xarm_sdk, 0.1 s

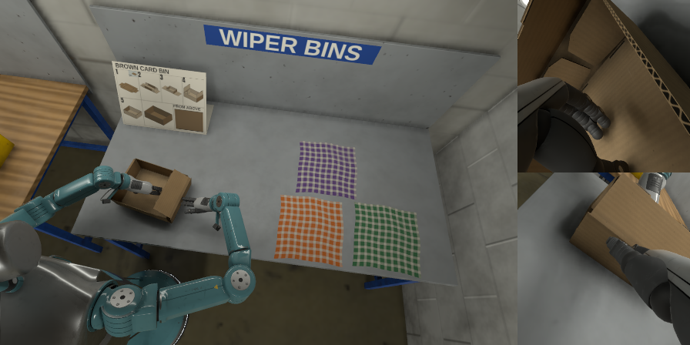R 451 -297 867, -7 1 -100, 23 97 0, 29, tips 55 104 75, 27 143 97, 4 153 103. L 502 -31 839, 25 3 -97, -12 99 0, 41, tips 15 -20 124, 20 -80 126, 4 -74 125. Base. Camera 140 -542 1978, 44 5 -90, 21 -98 5
right.set_servo_cartesian([451.4, -297.4, 867.1, -179.9, -3.9, 166.4])
right.set_gripper_position(259)
right.move_thumb(55.2, 103.9, 74.8)
right.move_index(26.8, 143.0, 96.9)
right.move_middle(3.6, 153.4, 102.6)
left.set_servo_cartesian([501.6, -31.2, 839.4, -179.9, 14.4, -173.4])
left.set_gripper_position(367)
left.move_thumb(14.6, -20.3, 124.3)
left.move_index(19.6, -79.8, 126.1)
left.move_middle(3.9, -73.6, 125.2)
base.move(0.0, 0.0, 0.0)

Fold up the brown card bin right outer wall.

right.set_servo_cartesian([452.2, -298.0, 866.1, -179.9, -3.9, 166.6])
right.set_gripper_position(256)
right.move_thumb(55.3, 104.2, 75.0)
right.move_index(26.9, 143.0, 96.9)
right.move_middle(5.5, 155.3, 99.6)
left.set_servo_cartesian([501.4, -25.3, 827.4, -182.2, 14.0, -173.8])
left.set_gripper_position(226)
left.move_thumb(14.7, -19.6, 124.4)
left.move_index(21.6, -66.8, 125.1)
left.move_middle(3.9, -73.9, 125.3)
base.move(0.0, 0.1, 0.0)
